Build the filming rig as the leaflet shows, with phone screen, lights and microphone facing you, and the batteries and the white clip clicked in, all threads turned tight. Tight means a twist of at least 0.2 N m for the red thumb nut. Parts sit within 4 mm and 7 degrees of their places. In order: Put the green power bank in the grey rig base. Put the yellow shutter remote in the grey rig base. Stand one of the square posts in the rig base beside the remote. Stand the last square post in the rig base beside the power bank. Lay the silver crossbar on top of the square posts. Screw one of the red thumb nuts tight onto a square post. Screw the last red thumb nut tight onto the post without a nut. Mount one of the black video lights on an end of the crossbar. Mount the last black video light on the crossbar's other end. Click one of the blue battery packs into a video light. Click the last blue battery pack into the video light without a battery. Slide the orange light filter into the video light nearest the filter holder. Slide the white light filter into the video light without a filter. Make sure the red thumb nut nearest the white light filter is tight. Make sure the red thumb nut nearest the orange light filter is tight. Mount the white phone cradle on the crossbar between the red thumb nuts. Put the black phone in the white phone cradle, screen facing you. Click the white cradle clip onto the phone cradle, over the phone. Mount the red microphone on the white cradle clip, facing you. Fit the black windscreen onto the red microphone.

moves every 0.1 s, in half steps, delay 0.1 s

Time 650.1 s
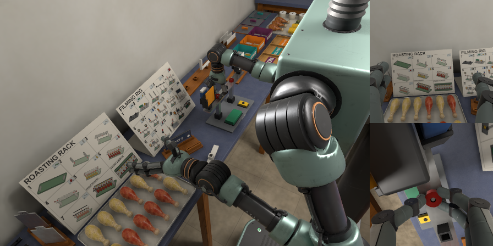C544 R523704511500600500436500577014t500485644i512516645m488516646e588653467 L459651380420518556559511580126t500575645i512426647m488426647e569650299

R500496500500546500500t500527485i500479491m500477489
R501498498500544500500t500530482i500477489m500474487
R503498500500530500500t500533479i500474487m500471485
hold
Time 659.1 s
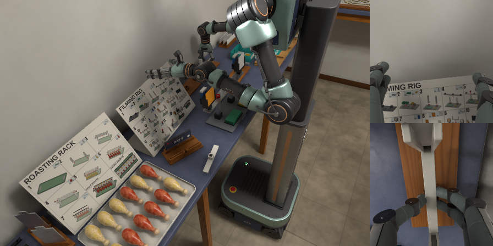C544 R514733636500600500415500553011t500485645i512513646m488514646e572647589 L460651501420518557559511580126t500575645i512426647m488426647e570650419

R501490498
R501484498500502500500
R501474498
R501466498
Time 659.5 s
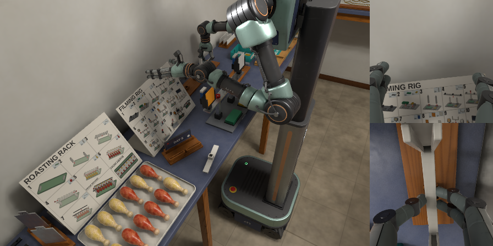C544 R514730636500600500416500554011t500485645i512513646m488514646e573648588 L460651501420518557559511580126t500575645i512426647m488426647e570650419

R501464498
R501466498
R501478498
hold
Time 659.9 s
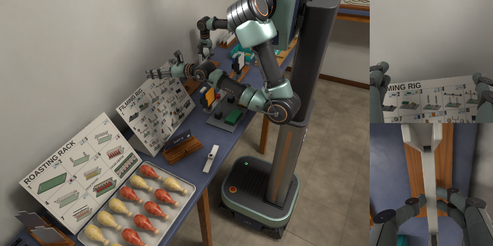C544 R514724636500600500416500554011t500485645i512513646m488514646e576649588 L460651501420518557559511580126t500575645i512426647m488426647e570650419

hold
hold
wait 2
R498476499
R495452497500502503500
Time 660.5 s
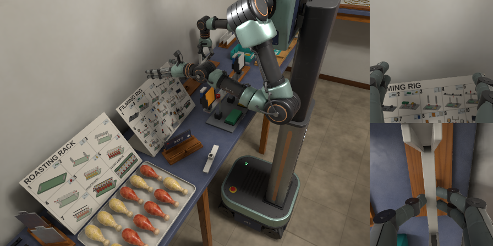C544 R514724636500600500416500554011t500485645i512513646m488514646e576649588 L460651501420518557559511580126t500575645i512426647m488426647e570650419

R491428491
R490410486
R487396484500502497500
R488396486
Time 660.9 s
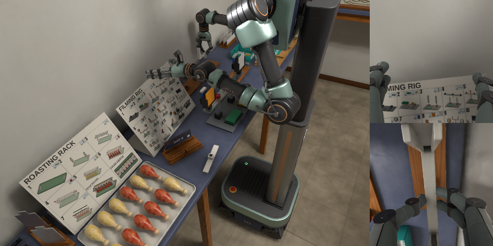C544 R512708634499600500417499555011t500485645i512513646m488514646e577650588 L460651501420518557559511580126t500575645i512426647m488426647e570650419

R490408503500502500500
R499432519
R503462517
hold
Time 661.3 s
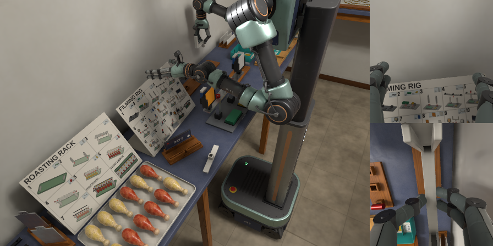C544 R510691636499600501417499556011t500485645i512513646m488514646e575647591 L460651501420518557559511580126t500575645i512426647m488426647e570650419

R503498500
R501498498502500501500
hold
hold
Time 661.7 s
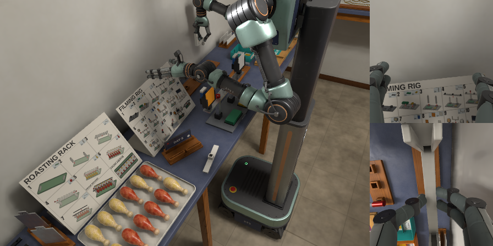C544 R510690636499600501417499556011t500485645i512513646m488514646e575647591 L460651501420518557559511580126t500575645i512426647m488426647e570650419

hold
hold
R503498500
R503500500
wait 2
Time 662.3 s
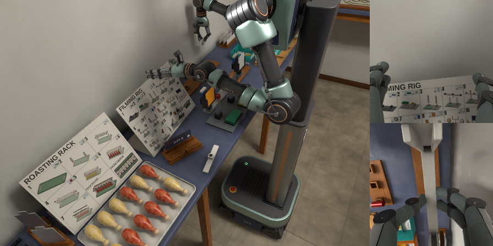C544 R510691636499600501417499556011t500485645i512513646m488514646e575647591 L460651501420518557559511580126t500575645i512426647m488426647e570650419

hold
B499501500
B495506500
B489513500
B482520500
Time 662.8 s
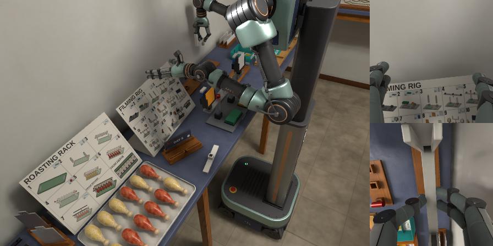C544 R511691635499600501417499556011t500485645i512513646m488514646e576647588 L460651500420518557559511580126t500575645i512426647m488426647e570650416

B476527500
B471533500
B467538500
B462543500
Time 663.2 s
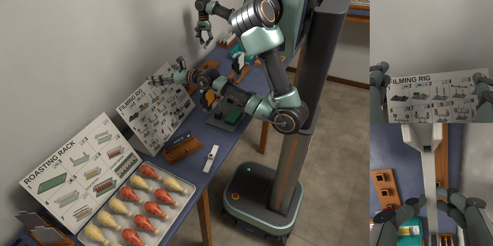C544 R514691618499600501417499556011t500485645i512513646m488514646e580647570 L464650483420518557559511580126t500575645i512426647m488426647e574649398

B459546500
B456549500
B454551500
B453554500
